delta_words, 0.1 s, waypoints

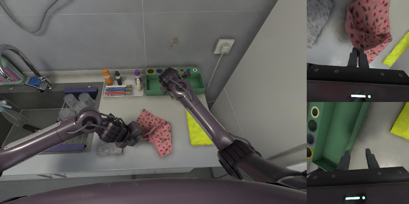R 95 622 487, 16 91 38, 49 26 -83, 38. L -64 643 238, 37 91 21, 75 -42 50, 4. Base. Camera 722, 0 83 56, 100 0 0

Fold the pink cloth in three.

R left 31 up 12 away 9 tipaway 8 cw 1 tipleft 6 L near 1 tipaway 0 open 2 B500500500
